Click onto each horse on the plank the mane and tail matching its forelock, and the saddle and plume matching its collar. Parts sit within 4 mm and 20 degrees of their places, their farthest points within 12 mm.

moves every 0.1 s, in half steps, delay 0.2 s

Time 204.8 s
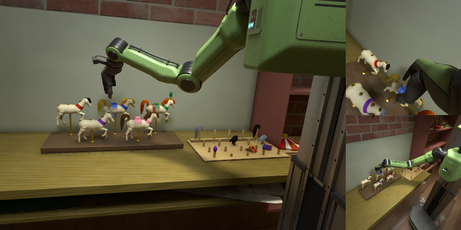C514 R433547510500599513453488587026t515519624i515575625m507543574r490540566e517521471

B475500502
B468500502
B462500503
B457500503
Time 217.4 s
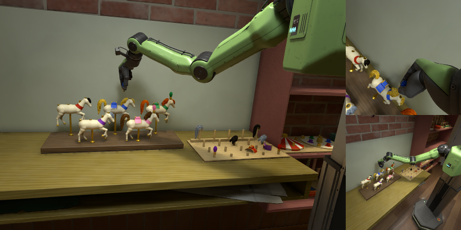C514 R447541524498600506451494587000t515537624i516557625m507545563r490543556e528512475

R538512516509506505500
R524524509
R509528502
R500522500
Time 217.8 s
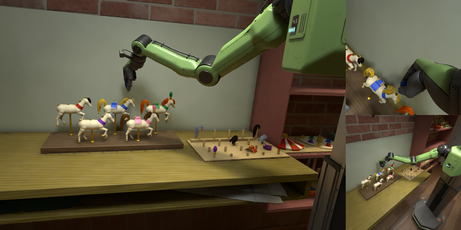C514 R452542526496599510454489588000t515537624i516557625m507545563r490543556e535515477

R498518499
R501516498
R502514501
R500512500502498501500
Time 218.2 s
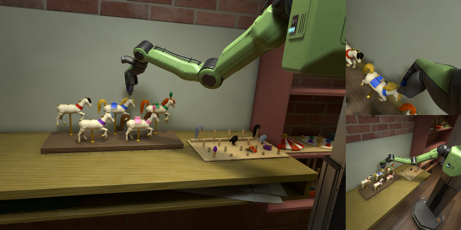C514 R453547527495599511454488588000t515536624i516557625m507545563r490543556e537517477

R500514500
R500514500
hold
R498504499
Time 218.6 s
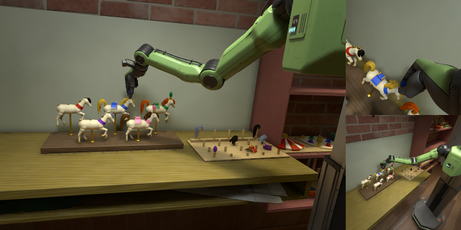C514 R454550527495599511453488588000t515536624i516558625m507545563r490543556e538518477

hold
hold
Rt502509498i501492498
Rt501503499i500497499
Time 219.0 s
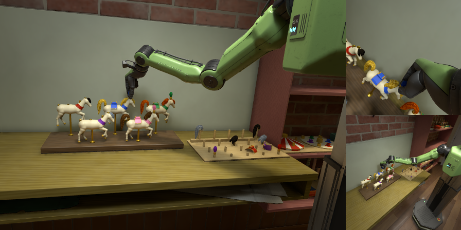C514 R454551527494599511453487588000t515536624i516558625m507545563r490543556e538518477

Rt500499500i500501500
Rt500498500i500502500
Rt500497500i500503500
Rt501496500i500504500
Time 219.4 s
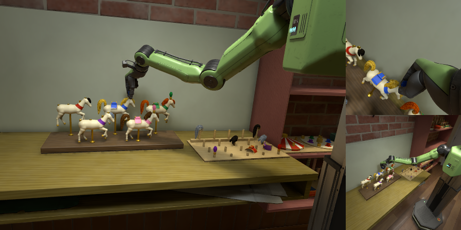C514 R454551527494599511453487588002t515535624i516559625m507545563r490543556e538518477

Rt500495500i499504500m500498503r500498504
Rt500496500m500499504r500497506
R502498501i499502500m500500506r500498508
Ri500501500m500500504
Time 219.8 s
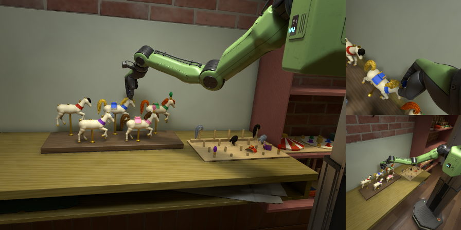C514 R453551527494599511453488588008t515531624i516563625m507545564r490542557e538518477

R500494500m500498505r500500504
R500464500501502498500m499499504
R500436503m499499503
R499446502m500500502
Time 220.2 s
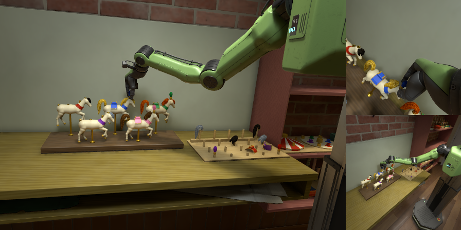C514 R454551527495599511453488588010t515529624i515565625m507543570r490540565e538518477

R501480498m500501502
R501498498500500500500
R500500500
hold
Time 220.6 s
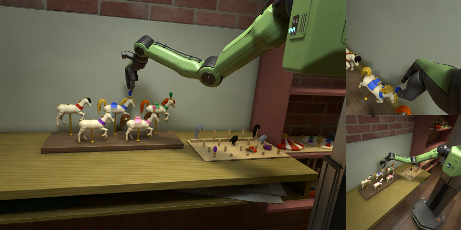C514 R454542527495599512454487588010t515529624i515565625m506543573r490540566e536516478

R498500499
Rt500505500i500495500
hold
Ri500494500
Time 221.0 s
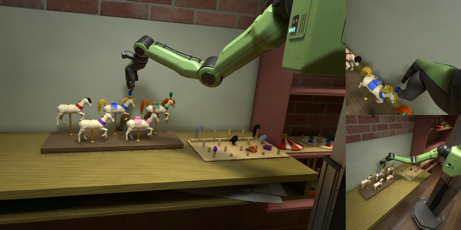C514 R453542528495599512454487588010t515529624i515565626m506544574r490540566e536516478

Rt501504500i501494500
Rt501504500i501494500
Rt500504500i501494500
Rt500504500i501494500
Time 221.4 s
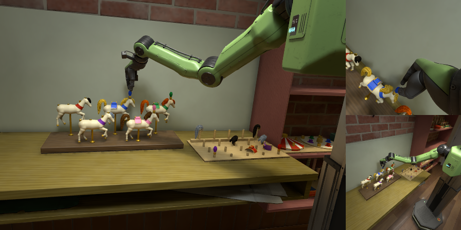C514 R453542528495599512454487588001t515535624i516557626m506544574r490540566e536516478

Rt499504500
R501504498t500504500
R503510500
R503518503t500506498i500495498m500500499r500500499
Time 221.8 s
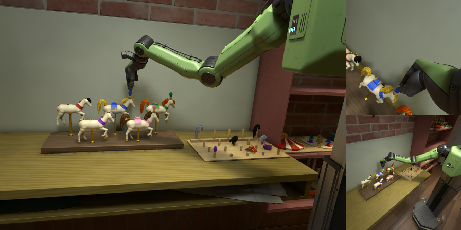C514 R453542528495599512454487588000t515539625i517551626m506544574r490540566e536516478

R502524507t501507497i501491497m500500497r500501498
R501530508t501508497r500500497
R501538508498500499500m500500497r500500497
R501540508m500500497r500501497
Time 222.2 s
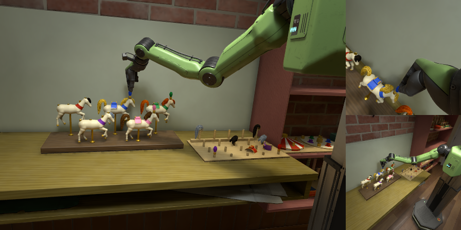C514 R454543528494599513454486588000t515539625i517550625m506544573r490540565e537516478

hold
hold
R502514504
R504494498499502494500
